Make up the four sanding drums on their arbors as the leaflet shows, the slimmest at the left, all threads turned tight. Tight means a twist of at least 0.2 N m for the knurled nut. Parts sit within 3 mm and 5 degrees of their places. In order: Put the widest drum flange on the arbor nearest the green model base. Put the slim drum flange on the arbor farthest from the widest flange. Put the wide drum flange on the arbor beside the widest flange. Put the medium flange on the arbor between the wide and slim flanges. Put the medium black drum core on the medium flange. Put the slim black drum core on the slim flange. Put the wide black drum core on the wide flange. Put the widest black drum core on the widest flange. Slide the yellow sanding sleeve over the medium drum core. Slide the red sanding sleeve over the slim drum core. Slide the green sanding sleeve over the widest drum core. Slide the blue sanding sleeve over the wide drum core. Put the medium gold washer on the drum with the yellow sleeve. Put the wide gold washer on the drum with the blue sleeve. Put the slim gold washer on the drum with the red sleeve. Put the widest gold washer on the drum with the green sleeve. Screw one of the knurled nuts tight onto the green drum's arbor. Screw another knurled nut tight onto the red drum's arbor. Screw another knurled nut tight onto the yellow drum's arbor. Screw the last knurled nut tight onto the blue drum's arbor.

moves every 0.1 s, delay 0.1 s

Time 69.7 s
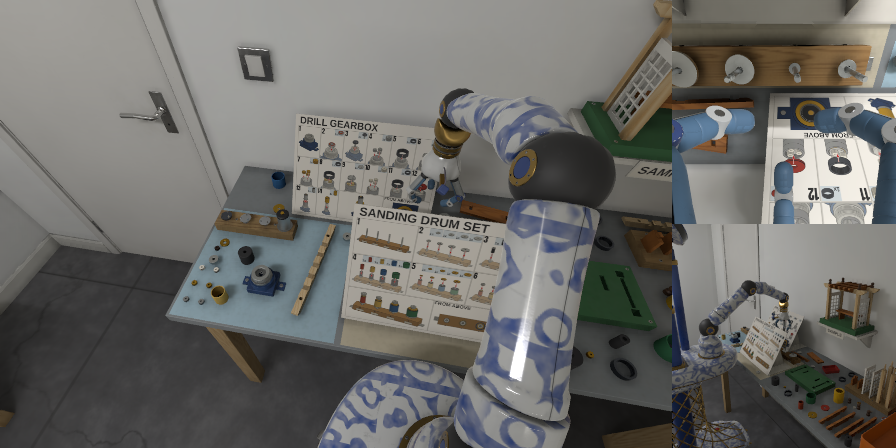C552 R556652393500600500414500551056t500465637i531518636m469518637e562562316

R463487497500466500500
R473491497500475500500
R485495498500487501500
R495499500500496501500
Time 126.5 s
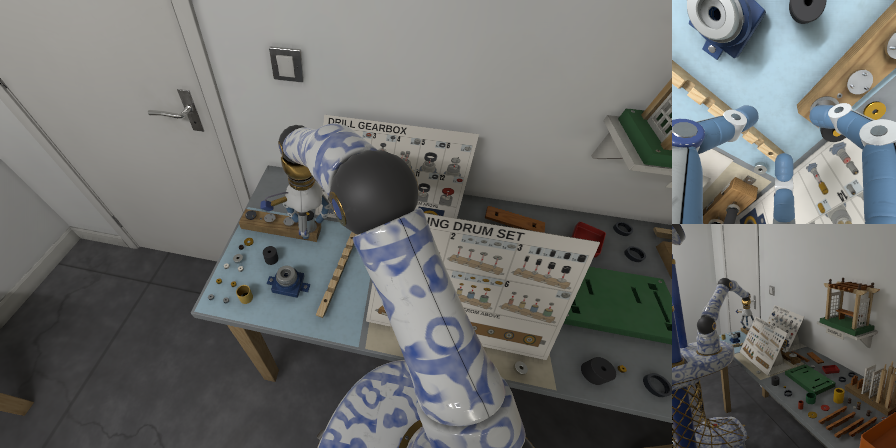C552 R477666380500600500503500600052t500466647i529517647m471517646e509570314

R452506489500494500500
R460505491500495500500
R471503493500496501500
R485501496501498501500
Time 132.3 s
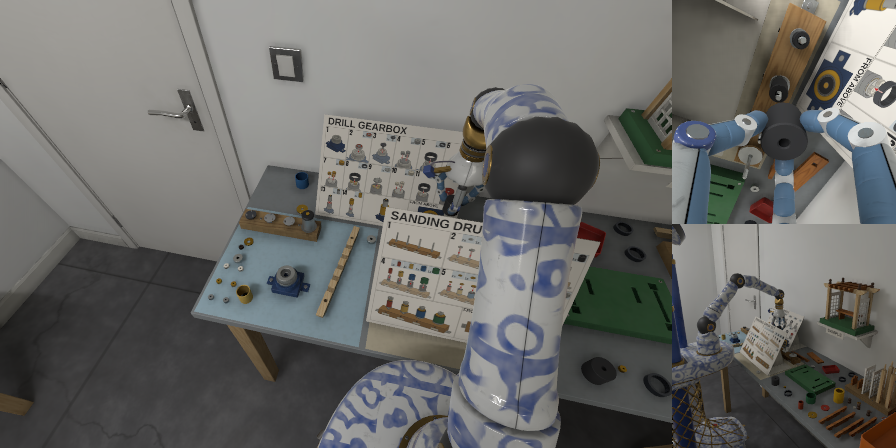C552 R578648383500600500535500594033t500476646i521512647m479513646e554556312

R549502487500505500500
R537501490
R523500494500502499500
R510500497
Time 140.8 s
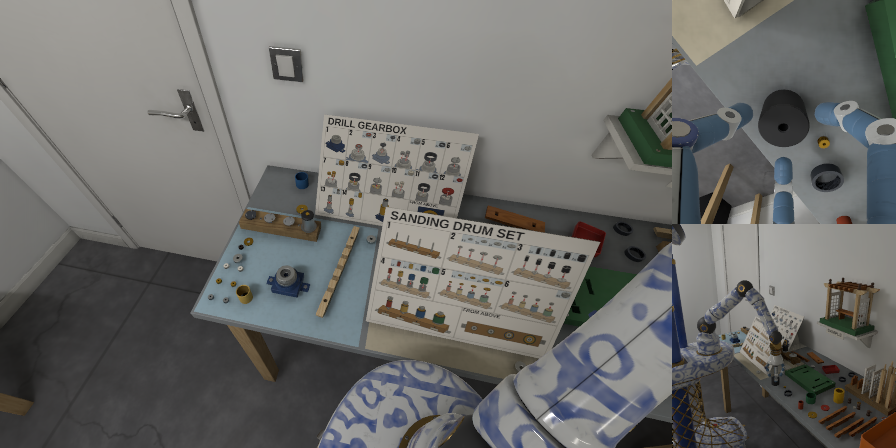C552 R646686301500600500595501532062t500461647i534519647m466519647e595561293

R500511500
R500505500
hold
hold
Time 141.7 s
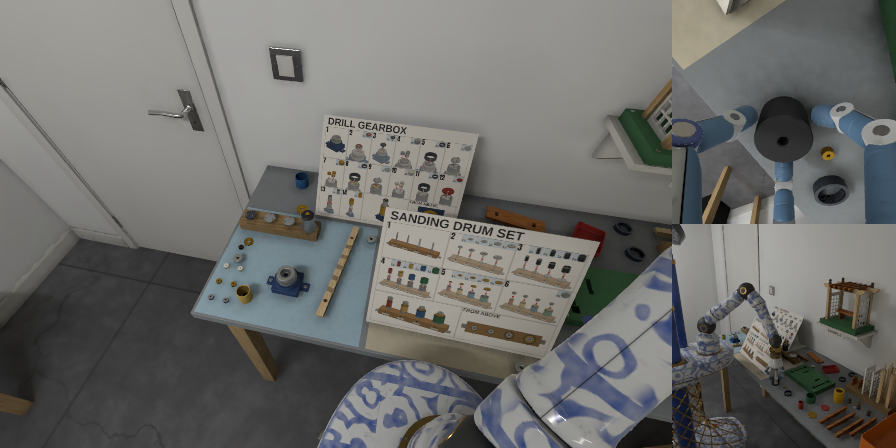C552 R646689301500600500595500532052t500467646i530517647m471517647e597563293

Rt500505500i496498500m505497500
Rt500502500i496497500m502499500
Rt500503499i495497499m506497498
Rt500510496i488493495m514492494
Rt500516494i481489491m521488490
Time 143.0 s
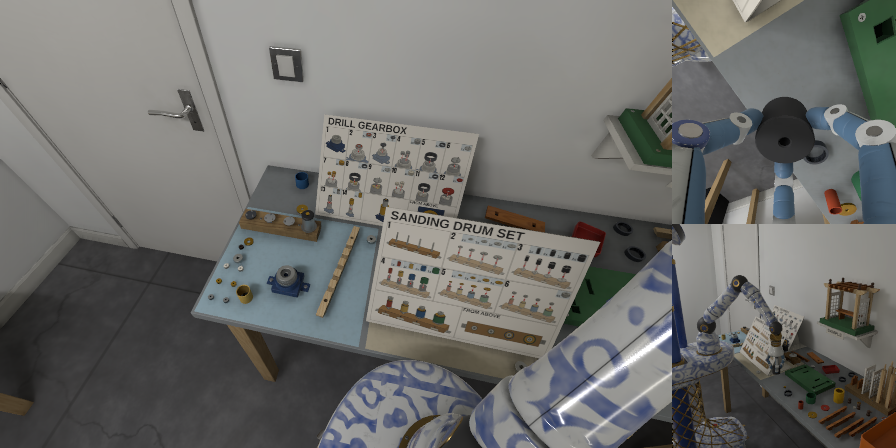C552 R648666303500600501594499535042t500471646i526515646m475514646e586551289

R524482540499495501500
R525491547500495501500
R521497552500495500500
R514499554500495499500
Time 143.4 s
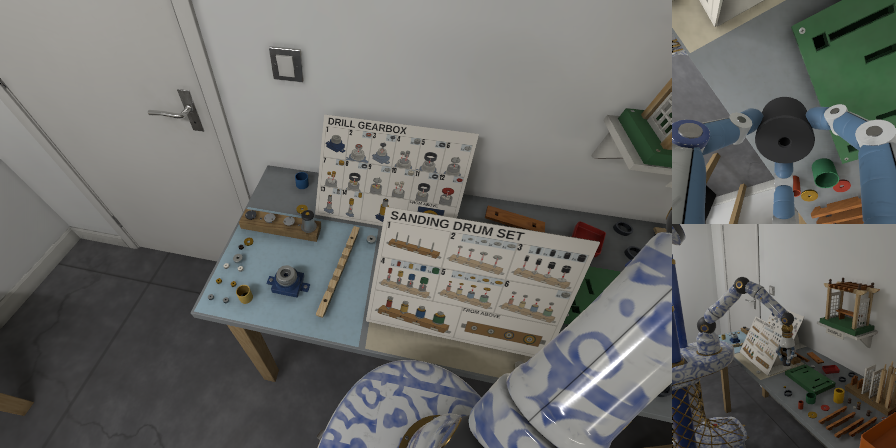C552 R657659321499600500591501542042t500471646i526515646m475514646e591560297

R505500556501495499500
R496500556501494499500
R487499553501494499500
R480498552501495499500
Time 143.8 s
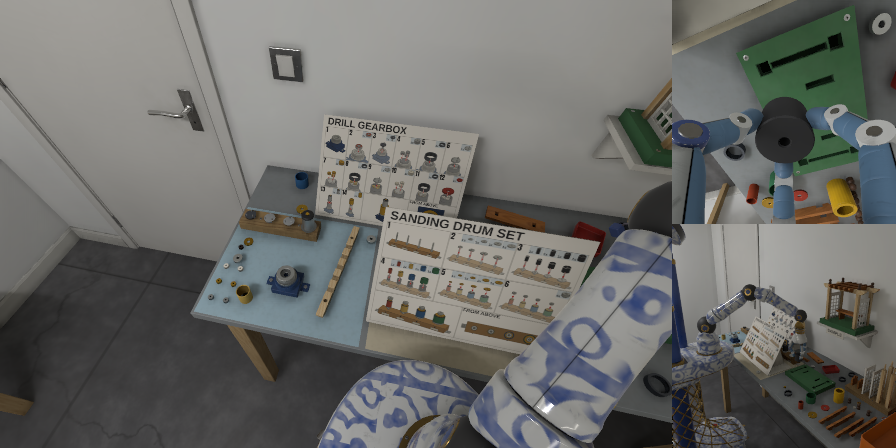C552 R658658344500600499587501549042t500471646i526515646m475514646e592569306

R473495548501495500500
R466491542501495500500
R460488535501495500500
R454485528501495500500e470486509
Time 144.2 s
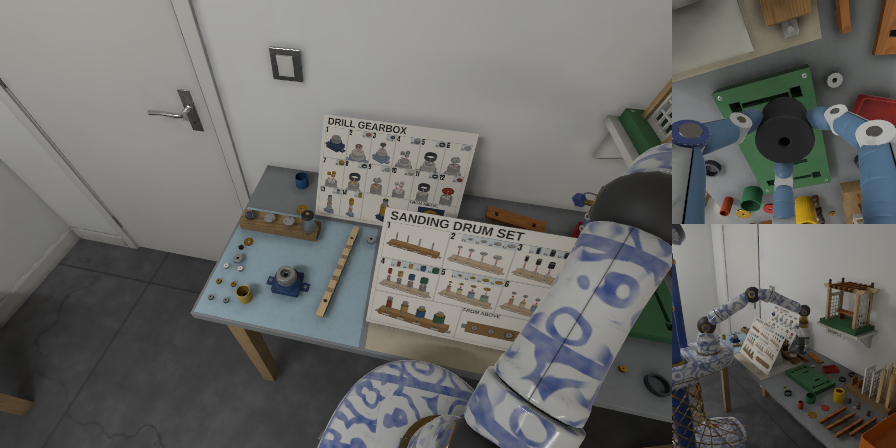C552 R646656363500600500583500555042t500471646i526515646m475514646e585570312

R451483522500495500500
R451481517500495500500
R457483513500495500500
R467487510500496501500
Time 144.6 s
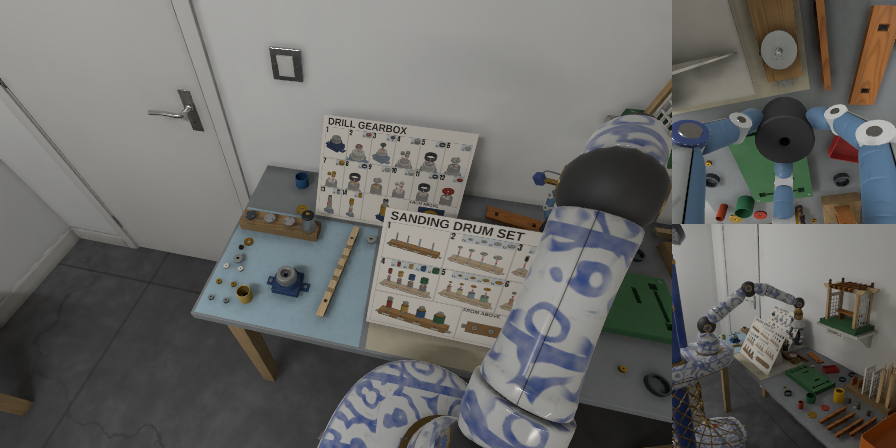C552 R626649372500600501579499561042t500471646i526515646m475514646e572563313

R479492507
R491496503
hold
R500500500
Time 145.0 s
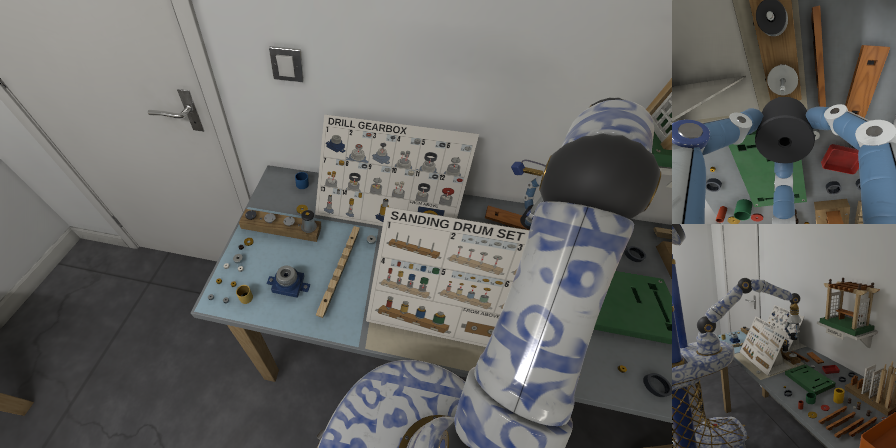C552 R618646374500600500577500563042t500471646i526515646m475514646e570561313

Ri479490491m520488491
hold
R500501499
R499511499
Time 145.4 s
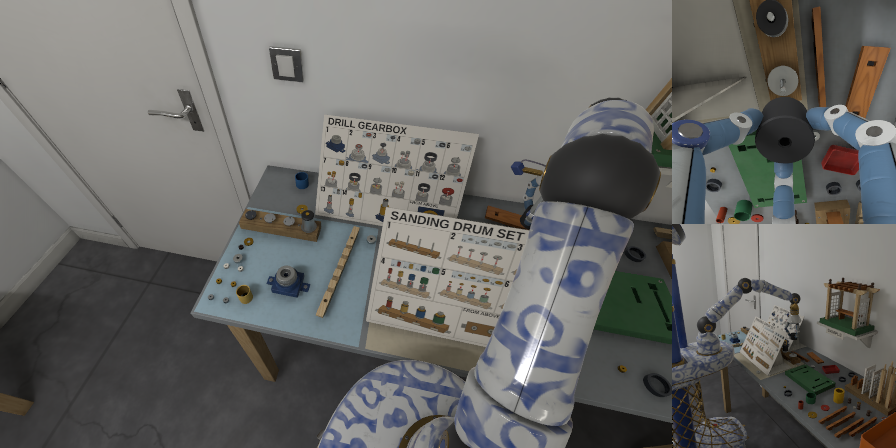C552 R618646374500600500577500563042t500471646i526515646m475514646e570561313

R498523499500500499500
R498532500
R499534500
R500528500
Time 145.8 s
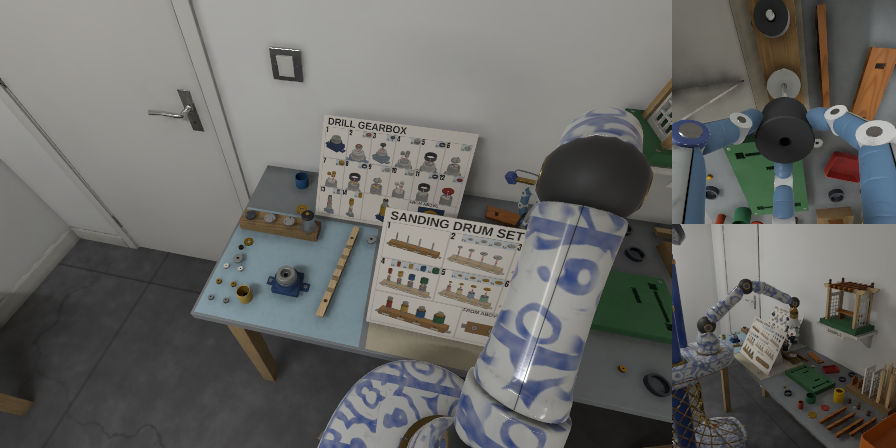C552 R618657374500600500577500563042t500472646i526515646m475514646e570564316

R500518499
R500511499
R500510500
R501515500
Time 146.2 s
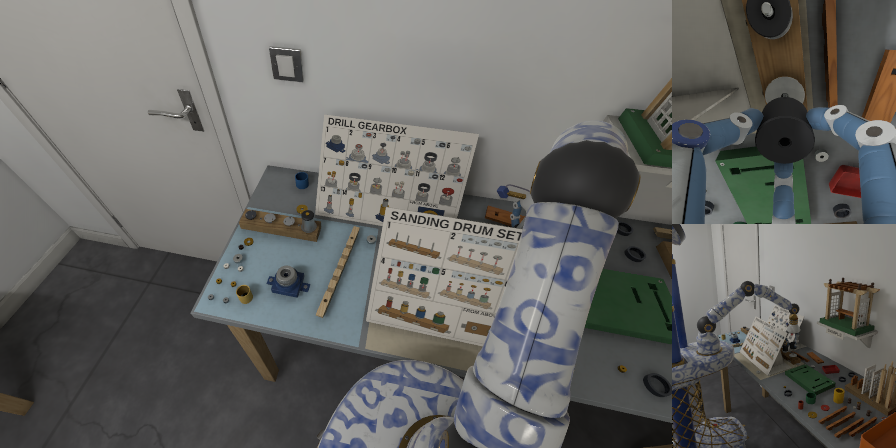C552 R618664374500600500577500563042t500472646i526515646m475514646e571567317

R500522500
R500524500
R500524500
R501518500
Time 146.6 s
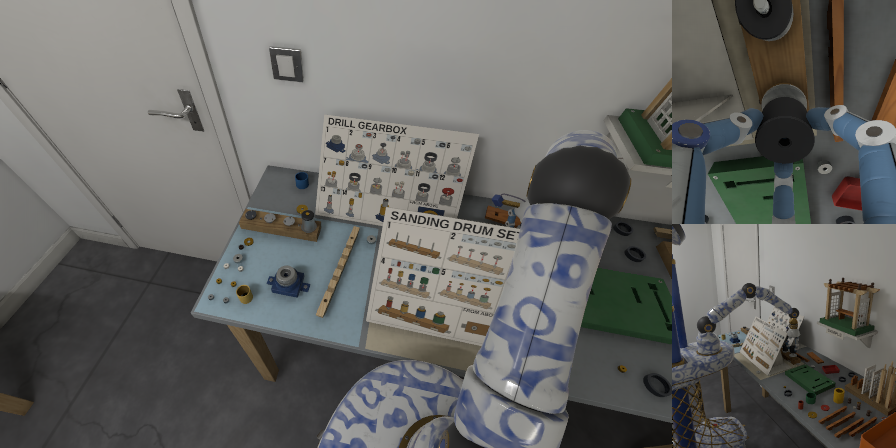C552 R618674374500600500577500563042t500471646i526515646m475514646e572571320

R501512499
R500505499
hold
R500501500
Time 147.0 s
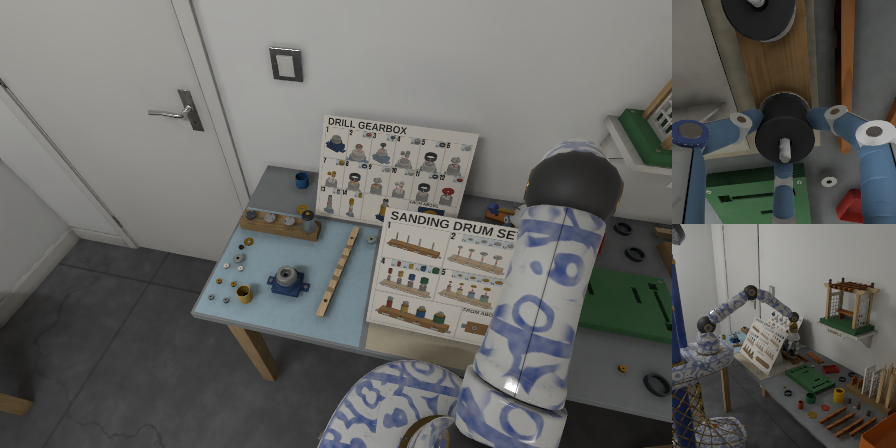C552 R618678374500600500577499563042t500472646i526515646m475514646e573572321

hold
Rt500512496i484491494m516491494
Rt500504499i495497499m506497499
Rt500499500i501500500m499500500
Rt500499500i501501500m499500500
Rt500498500i501501500m499501500
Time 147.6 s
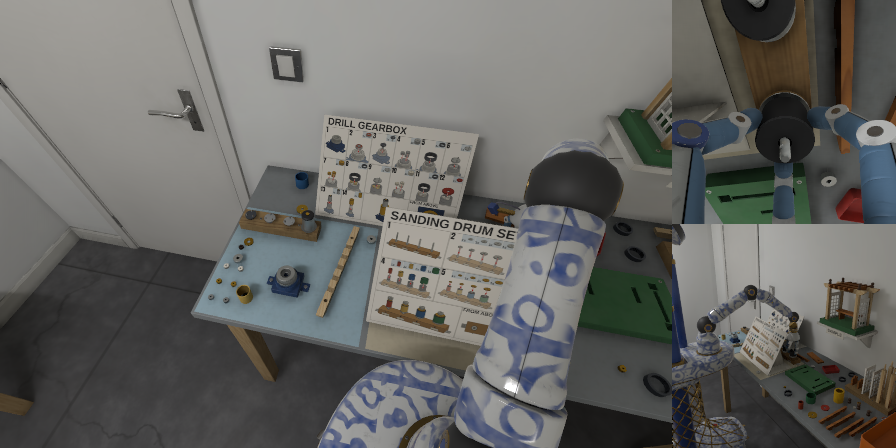C552 R618678374501600500577499563046t500470646i528516647m473515647e573572321

Rt500498500i501501500m498501500
Rt500494500i504503500m495503500
Ri505503500m495503500
Rt500496500i503502500
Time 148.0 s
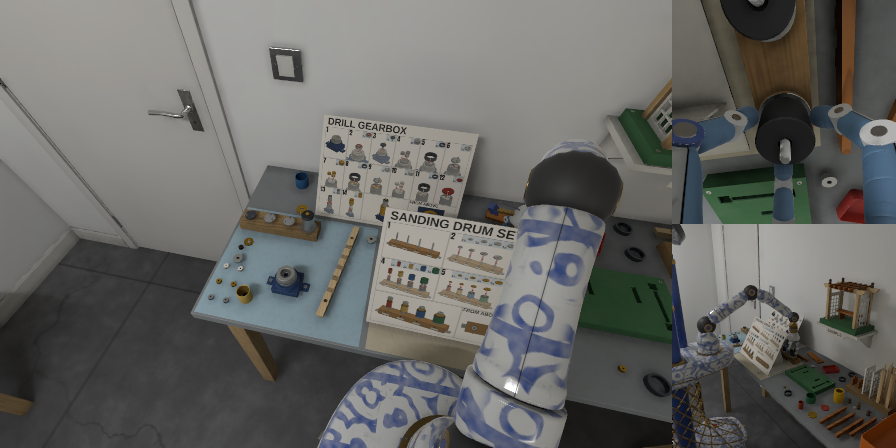C552 R618678374501600500577499563055t500465646i531518647m469517647e573573321

Rt500498500
R500498500
R500490500
R500480500
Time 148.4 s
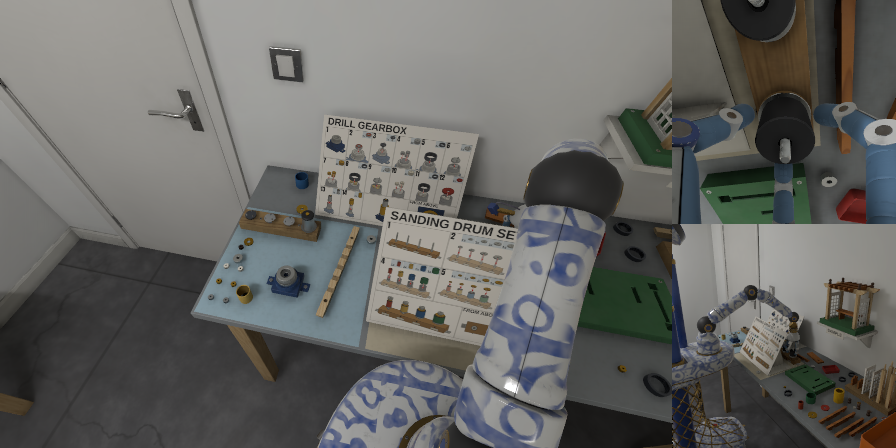C552 R618677374500600500577499563059t500463646i532519647m468518647e573572320

R500466500500499500500m500501500
R498457500499498500500
R489458502499496500500
R477466506500494500500
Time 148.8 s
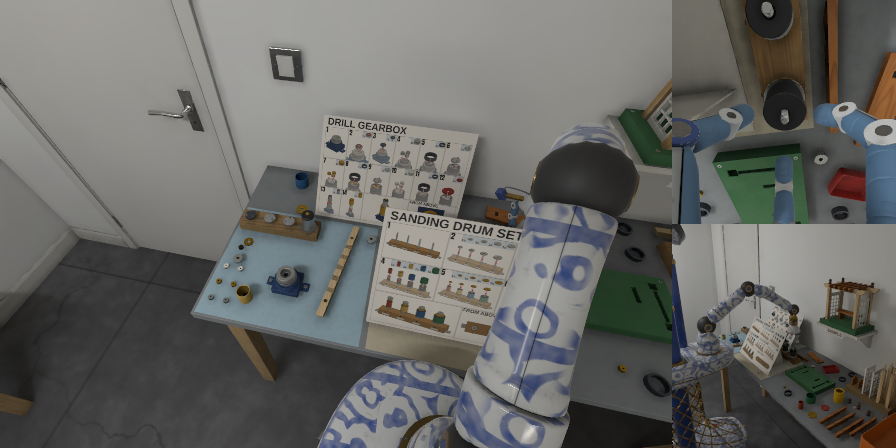C552 R616661374501600500575499566059t500463646i532519647m468519647e570565316

R462477510500492500500
R451487512499491501500
R446494513499490501500
R446498513500490500500
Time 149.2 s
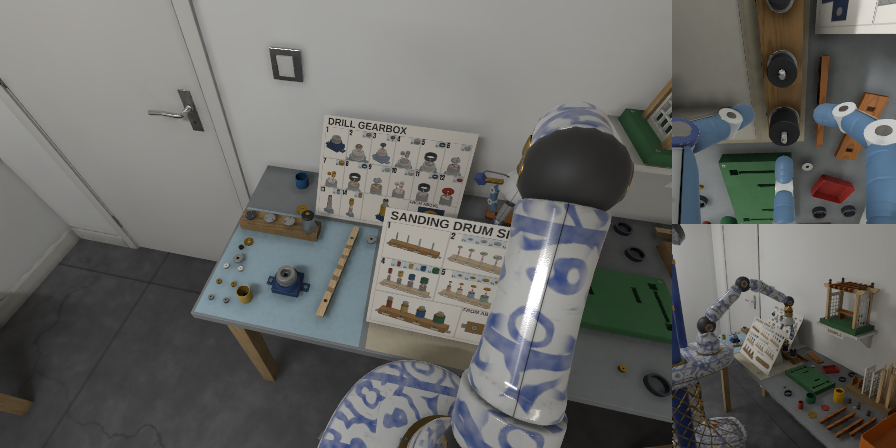C552 R597654378500600500566500575059t500463646i532519647m468519647e560559314

R445499514500491500500
R445499514500491500500
R445499514500491501500
R444499514500490501500
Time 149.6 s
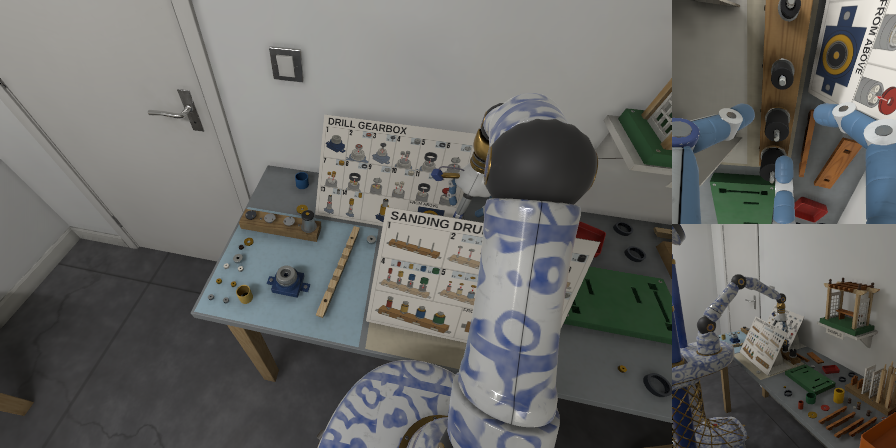C552 R574654384501600500556499583059t500463646i532519647m468519647e551557314

R445499513500490500500
R444499514500490500500
R444498514500491501500
R445499513500491501500
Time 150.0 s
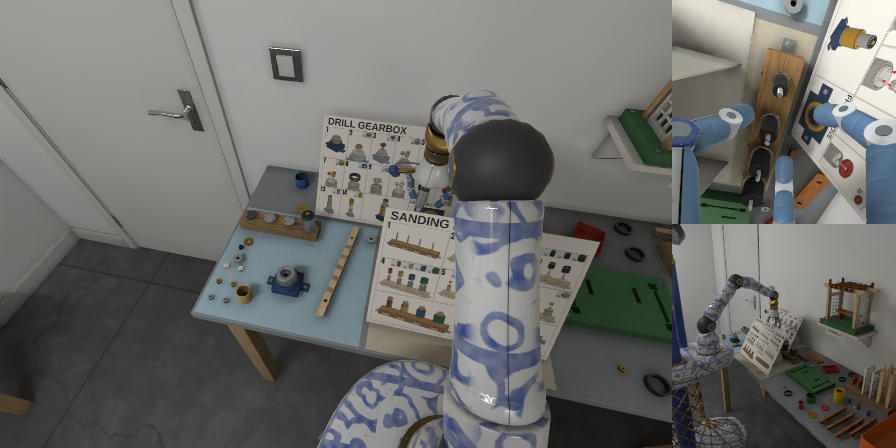C552 R550653390501600500543500590059t500463646i532519647m468519647e542559315

R445500510500491500500
R445500507500490500500
R444502501500490500500
R445504493500490501500e475502496
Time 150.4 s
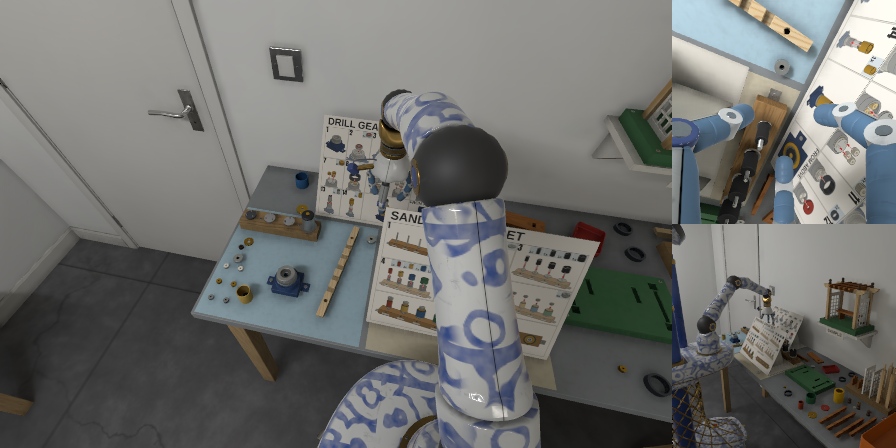C552 R527654392501600500530500595059t500463646i532519647m468519647e532562317

R447506485500491501500
R449507478500491500500
R450508474500491500500
R452509471500490501500
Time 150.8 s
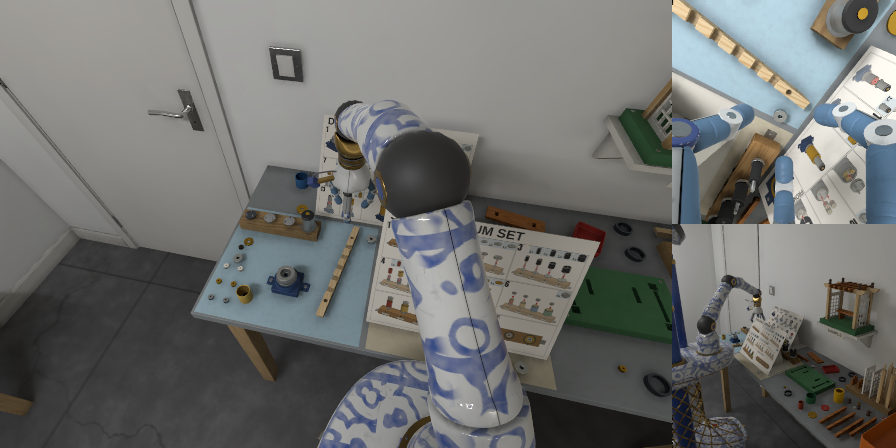C552 R505657384501600500517500599059t500463646i532519647m468519647e523560312

R453509471500490501500
R453509471500491500500
R452510470500491500500
R452509470500491500500
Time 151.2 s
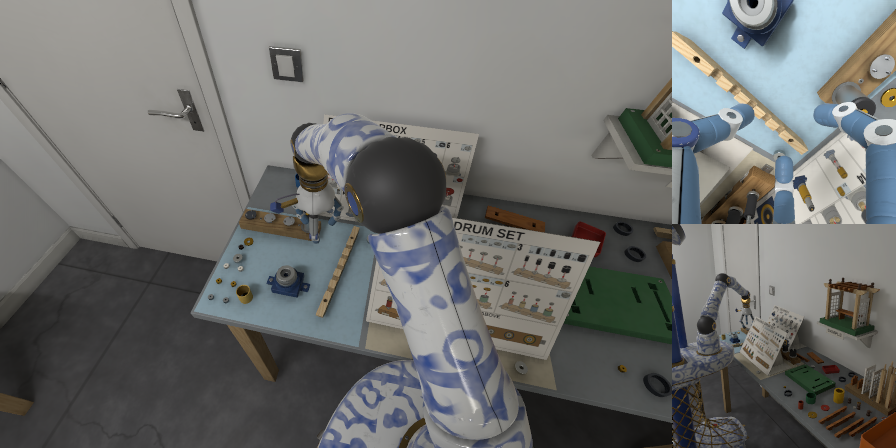C552 R485661371501600500503500600059t500463646i532519647m468519647e515559307

R453509471500490501500
R452509471500490501500
R452510470500490500500
R453509470500491500500
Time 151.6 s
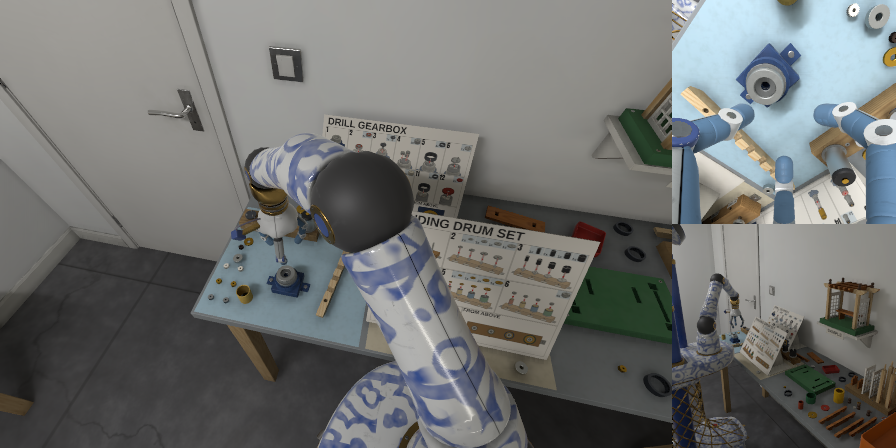C552 R465665359501600500489500599059t500463646i532519647m468519647e506560302

R454509471500491500500
R455509472499491501500
R463508477499492501500
R474505484500495500500
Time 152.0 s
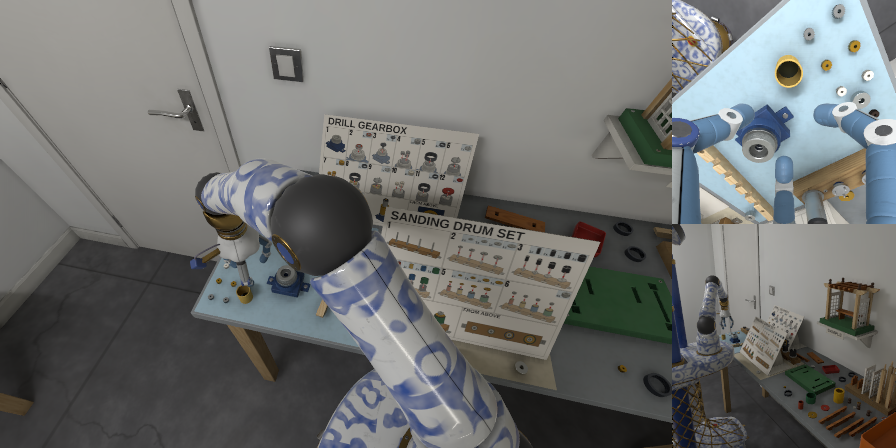C552 R448669347501600500476501597059t500463646i532519647m468519647e498564299

R486502492
R495500497500499501500
hold
R501500500
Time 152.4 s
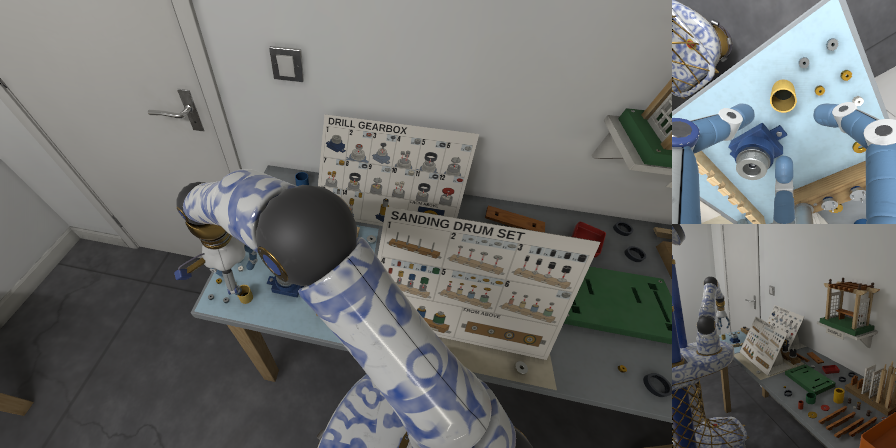C552 R444669345500600500474500597059t500463646i532519647m468519647e496565298

R501502500t500502500i498498500m503498500
R501510499t500504500i496497500m505497500
R501520499t500504500i496497500
R500531499t500502500i497498499m504498499
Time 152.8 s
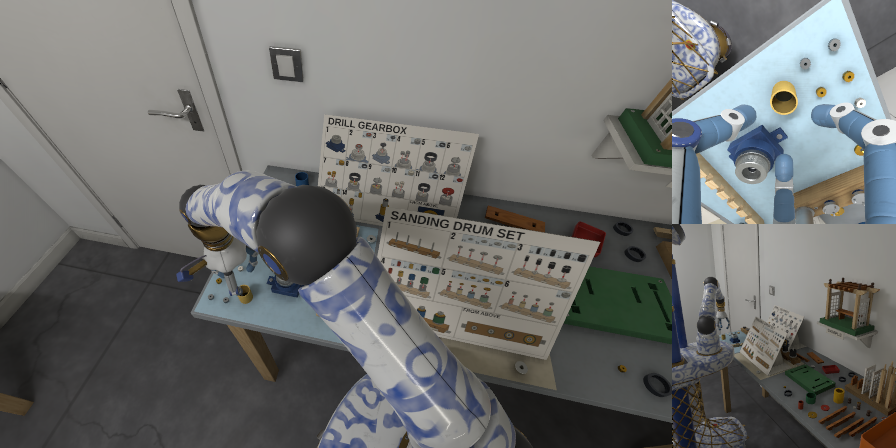C552 R444673345500600500474500597051t500466646i529517647m472517647e495567299

R500537500t500508498i489494497m511494496
R500533500t500501500i498499500m502499499
R501525500t500505499i493496498m506496498
R501516500t500497501i505503501m494503502
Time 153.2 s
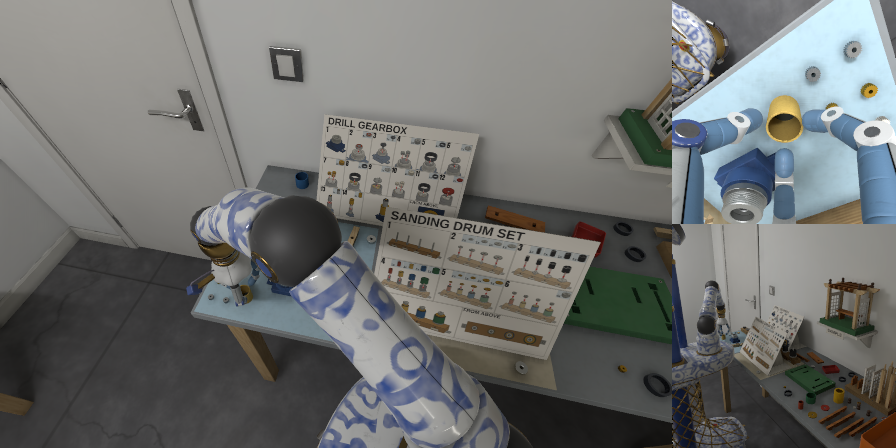C552 R444687345500600500474500597040t500470646i523513645m477513645e491574302

R500511500t500498501
R500506500
Ri502501501
hold
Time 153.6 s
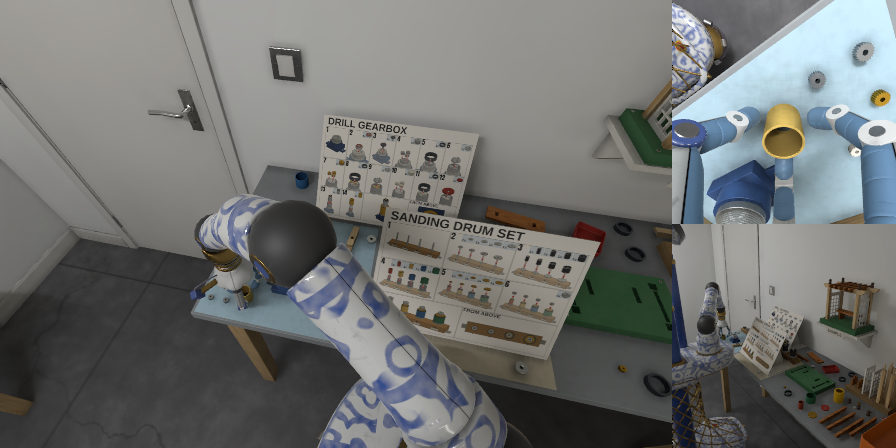C552 R444690345500600500474500597048t500468647i527516646m473516647e491576303

hold
Rt500503500i498499500m502499500
Rt500505500i496498500m504497500
Rt500505500i496498500
Rt500505500i496498500m504497500
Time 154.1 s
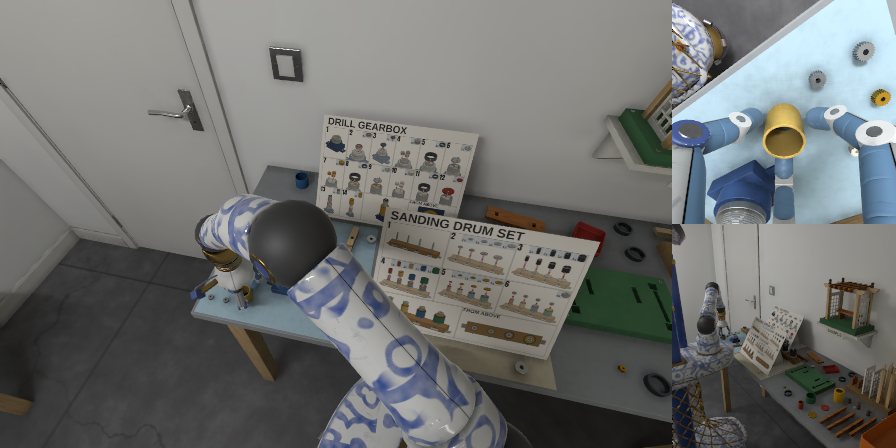C552 R444690345500600500474500597041t500472647i525514647m475514647e491575303

Rt500505500i496498500m504498500
Rt500505500i496498500m504498500
Rt500505500i496497500m505498500
Rt500501500i499499500m501500500
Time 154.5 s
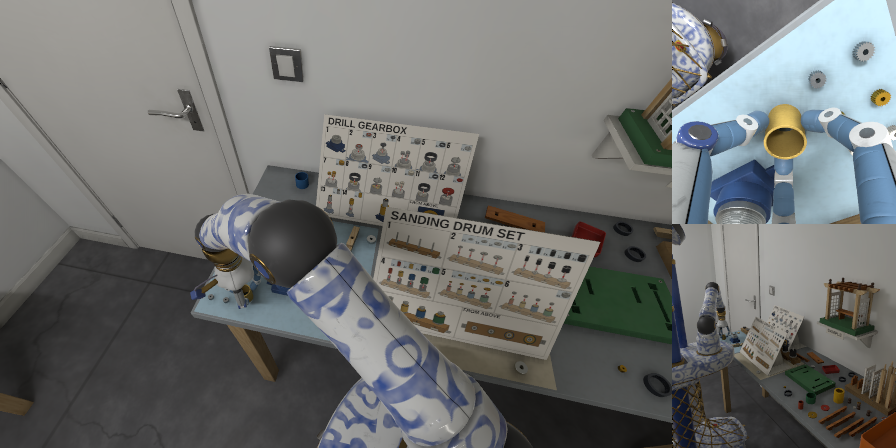C552 R444690345500600500474500597033t500477647i521513647m479512647e491575303

Rt500506497i492495496m508495496
Rt500512494i484491492m516491492
R500499500t500516492i479488488m521488488
R500492500i480489490m520489490
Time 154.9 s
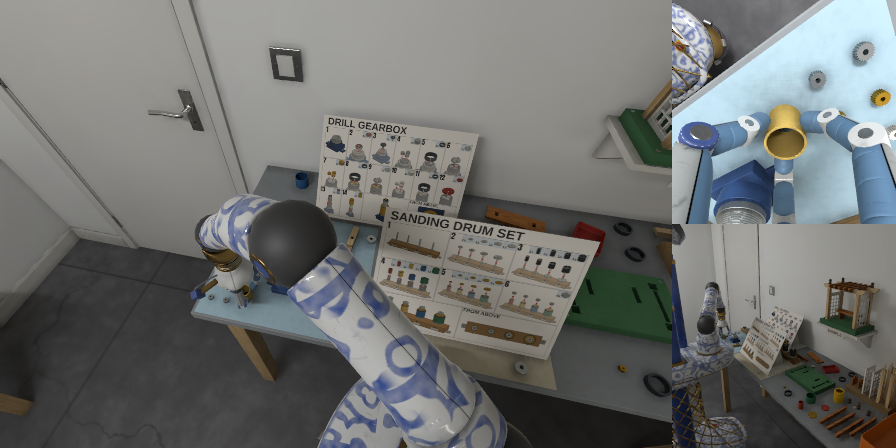C552 R444690345500600500474500597029t500479646i520512646m480511646e491575303

R500484500m519489490
R500474500
R501466500
R501460500
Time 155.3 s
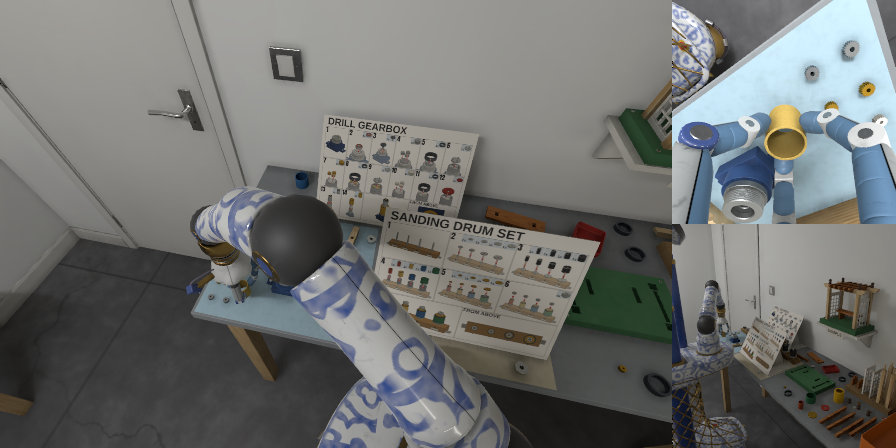C552 R444680345500600500474500597029t500479646i520512646m480511646e493570301

R500459500
R500466500
R500476500
R500488500
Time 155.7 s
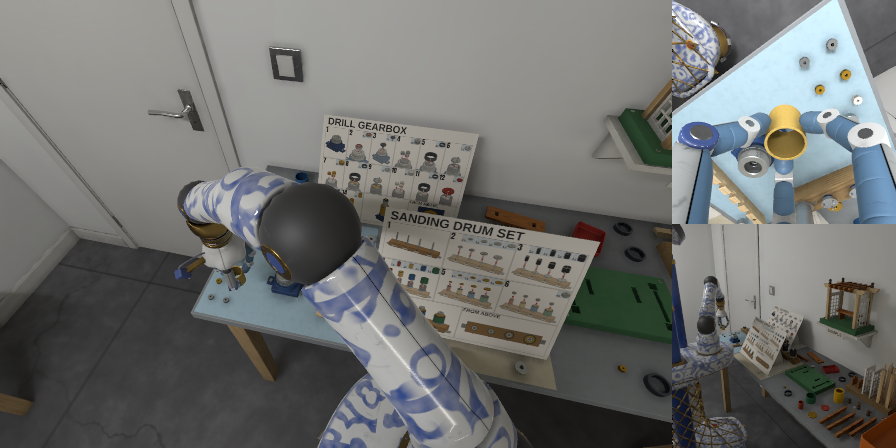C552 R444666345500600500474500597029t500479646i520512646m480511646e497563297

hold
hold
hold
B500497500
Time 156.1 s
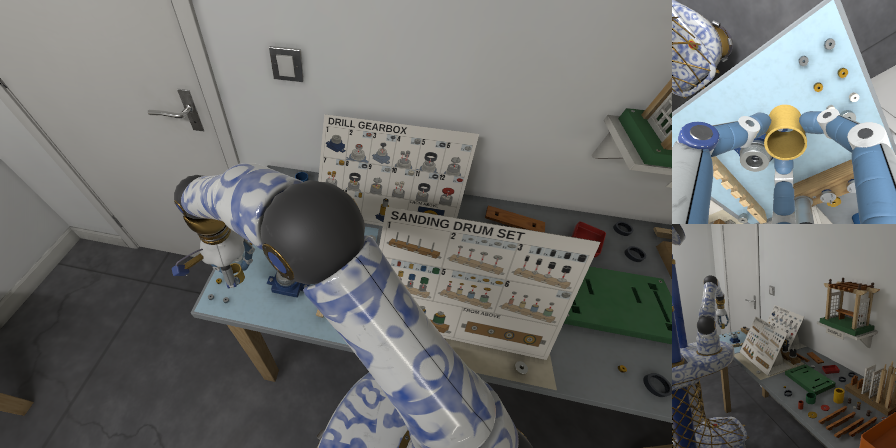C552 R444665345500600500474500597029t500479646i520512646m480511646e497563297

B499486500
B498471500
B497459500
B497453500
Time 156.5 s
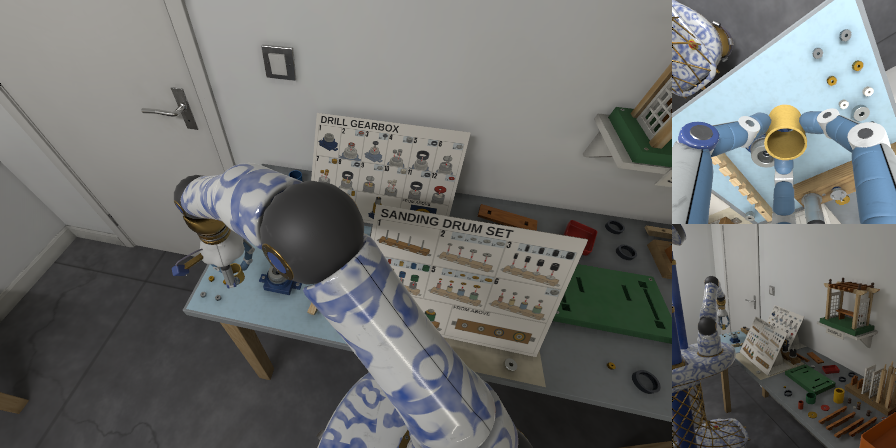C552 R444665345500600500474500597029t500479646i520512646m480511646e497563297

B497455500
B498461501
B499474500
B499488500
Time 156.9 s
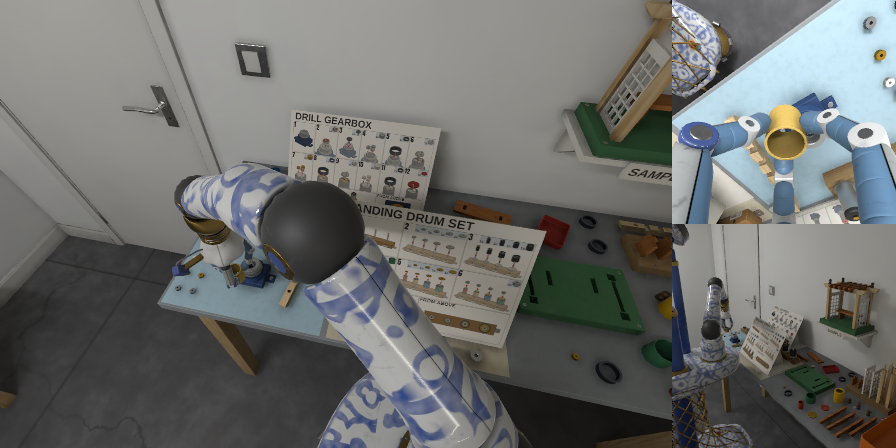C552 R444665345500600500474500597029t500479646i520512646m480511646e496563298

hold
hold
hold
hold
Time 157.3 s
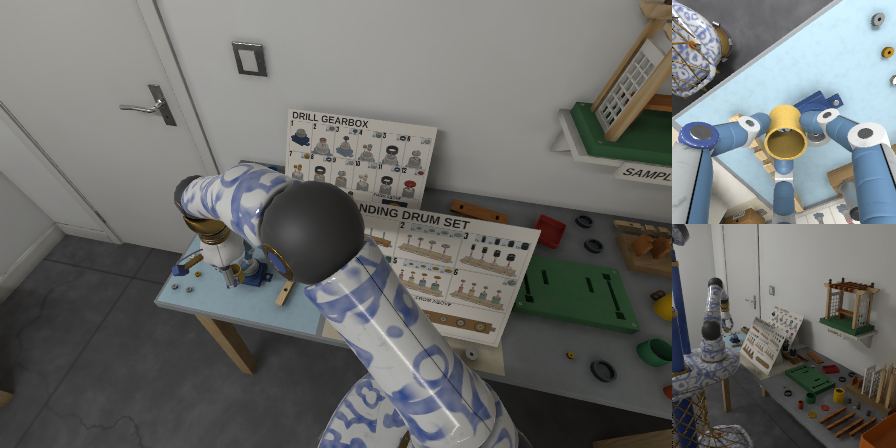C552 R444665345500600500474500597029t500479646i520512646m480511646e497563297

hold
hold
hold
R508497509500501500500
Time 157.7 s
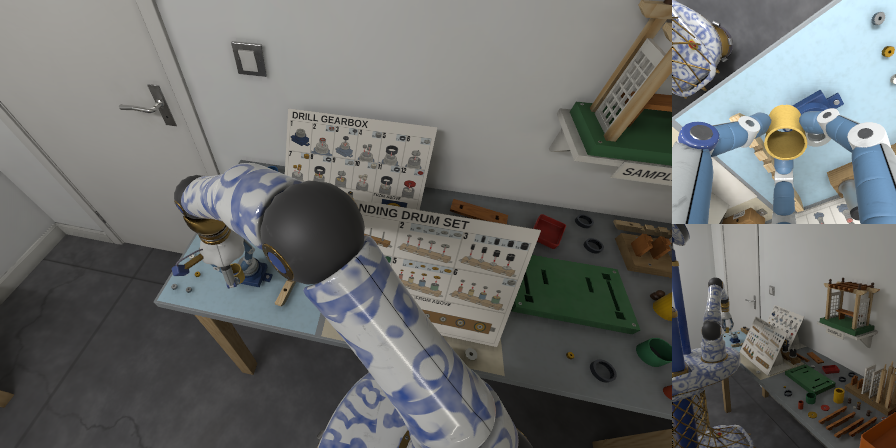C552 R444665345500600500474500597029t500479646i520512646m480511646e497563297

R518493519
R528490530500502500500
R534488536500503500500
R536487539500504500500
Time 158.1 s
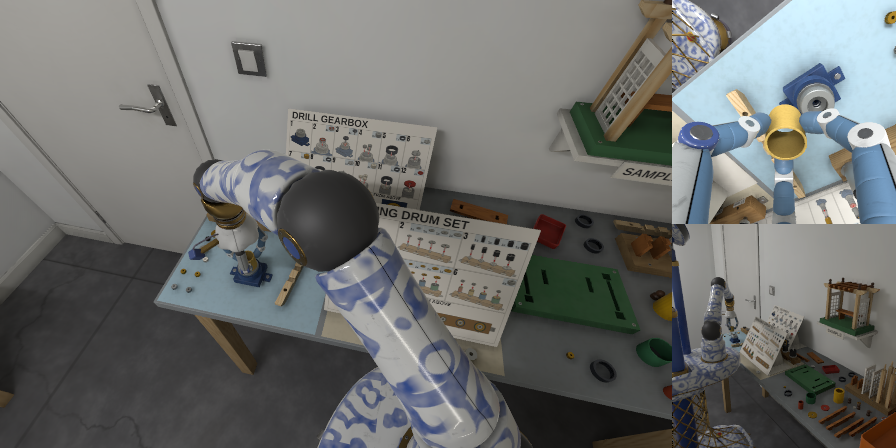C552 R454661356500600500477500597029t500479646i520512646m480511646e503562302

R537486540500504500500
R537486541500504500500t500514494i481488490
R538487541500504500500
R538487540501503499500
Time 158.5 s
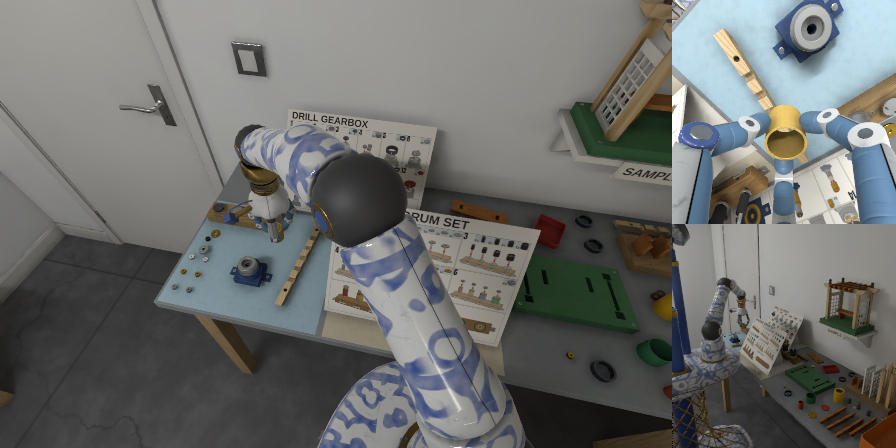C552 R470656373499600499483500598029t500479646i520512646m480511646e510564309

R537487540501503499500
R537487540500504500500
R538488539500504500500
R542489534500503500500
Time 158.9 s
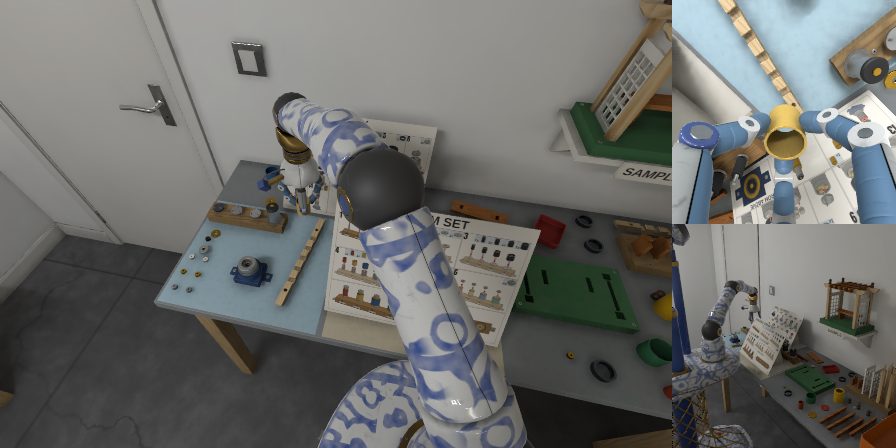C552 R485650390500600500487500599029t500479646i520512646m480511646e516569317

R546490529501503500500
R550493519501504500500
R554496509500504499500
R556498499500503499500
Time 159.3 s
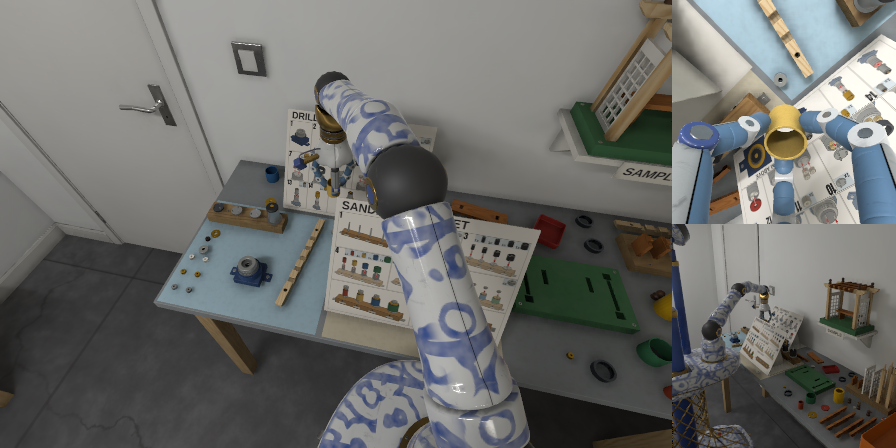C552 R506647399500600500493500600029t500479646i520512646m480511646e526570322

R556500493500503500500
R555502489500504500500
R554503487500504499500
R553504486500503499500
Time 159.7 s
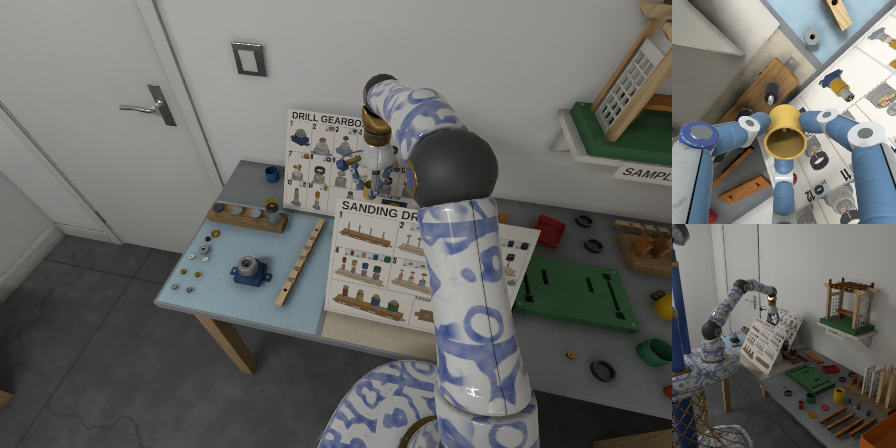C552 R529648395500600500498500600029t500479646i520512646m480511646e536562318

R551505487500503500500
R541505489500503500500
R530504492
R515502495
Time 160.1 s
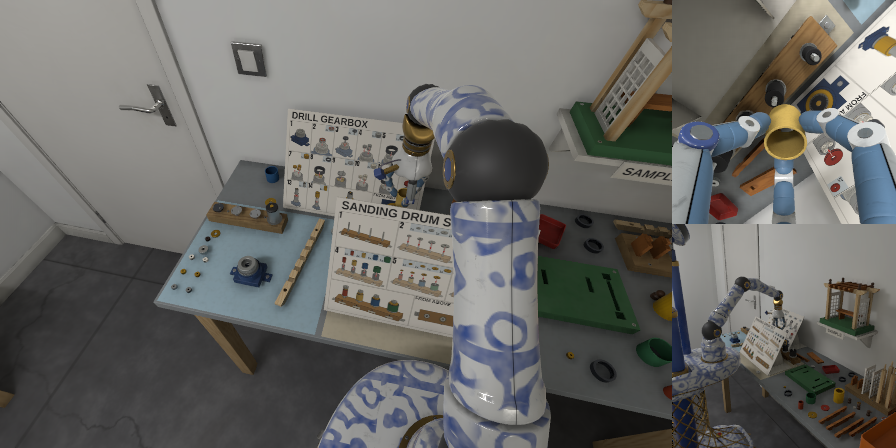C552 R547650391500600501501499600029t500479646i520512646m480511646e544558315

hold
hold
R500500500
Ri480489489
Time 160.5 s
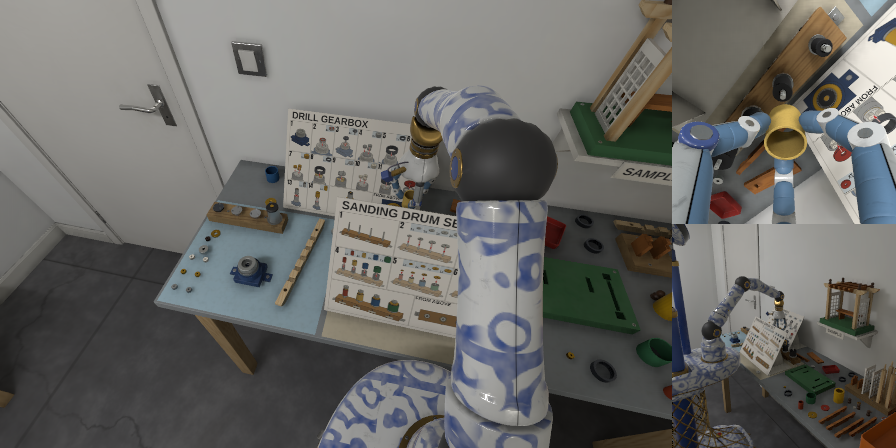C552 R548651390500600500501500600029t500479646i520512646m480511646e544558315

hold
hold
R501500500
hold
hold
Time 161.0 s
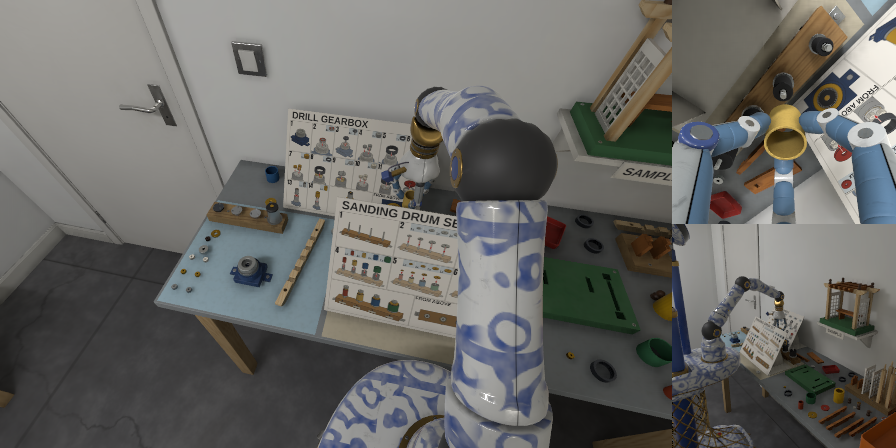C552 R548651390500600500501500600029t500479646i520512646m480511646e544558315

hold
R499512499
R498526497499500500500
R498536497
R499537499
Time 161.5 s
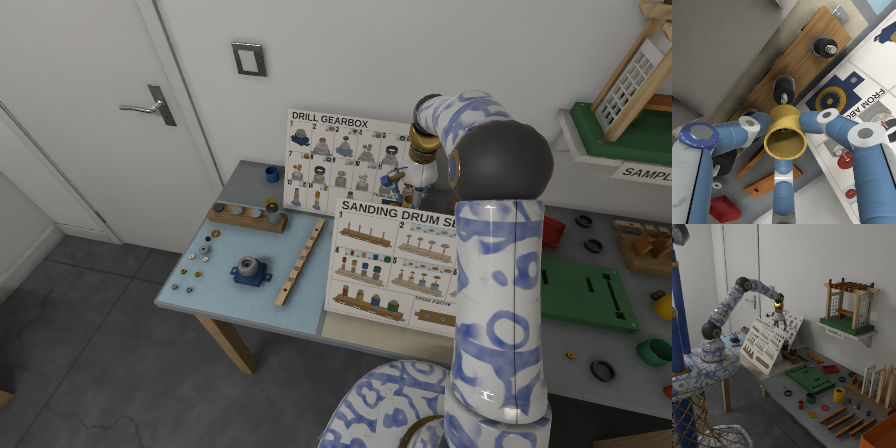C552 R548658390500600500501500600029t500479646i520512646m480511646e544561317

R500529500
R500518500
R500512499
R500512499
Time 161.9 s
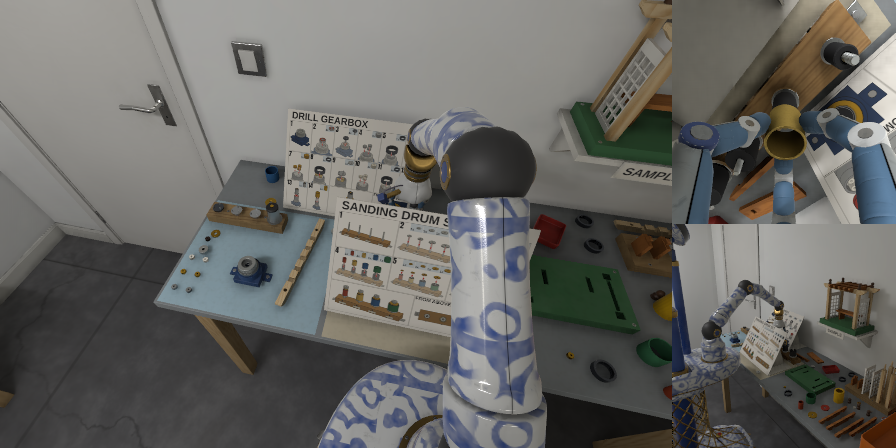C552 R548669390500600499501501600029t500479646i520512646m480511646e544565320

R500517500
R500522500
R500519500
R500513500
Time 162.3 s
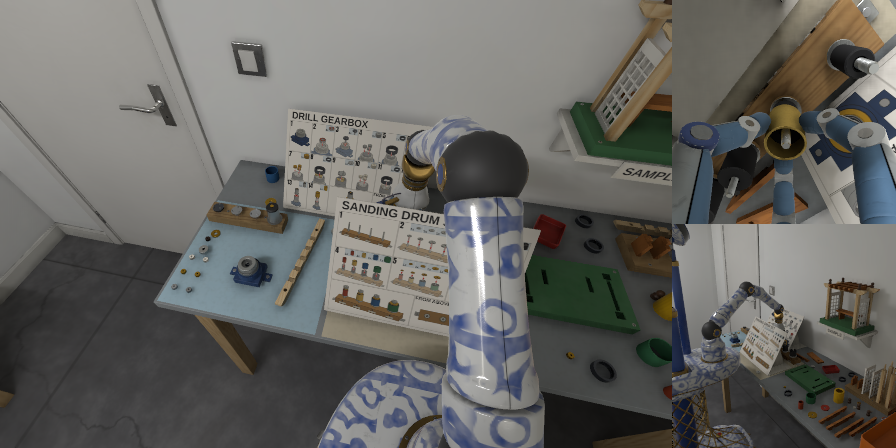C552 R548676389500600499501501600029t500479646i520512646m480511646e544568323

R500506500
hold
hold
Rt500507497i490494496m510494496
